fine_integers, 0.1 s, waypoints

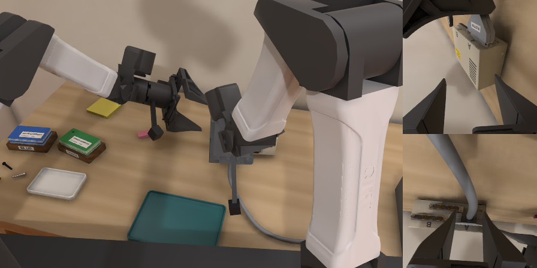R 420 -169 41, 74 0 -67, 0 100 0, 41. L 510 -103 91, 23 -89 -40, -7 40 -92, 75. Camera -126 -140 580, 76 5 -65, 7 -100 0
42048,-16909,4052,4,23040,-26,4100,51002,-10341,9065,-2810,24870,-16205,7500

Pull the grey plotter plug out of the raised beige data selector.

42254,-16973,3795,-10,23006,-19,4100,51003,-10363,9069,-2810,24887,-16219,7500
